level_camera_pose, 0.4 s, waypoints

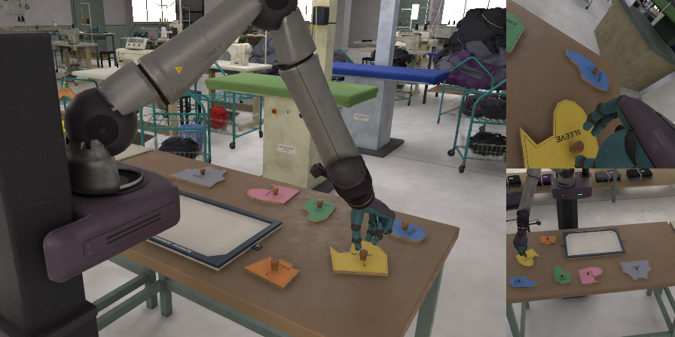R 267 496 903, 0 100 0, 78 0 63, 34, tips 15 22 125, 24 71 125, 6 71 125, -10 41 66, -22 39 59. Base. Camera 554, 0 33 94, 100 -1 0
R567624476500600500578500563034t500500500i500500500m500500500r500500500l500500500 B500500500

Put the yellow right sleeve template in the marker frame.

R567630476500600500578500563020t500508499i500493500m500493500
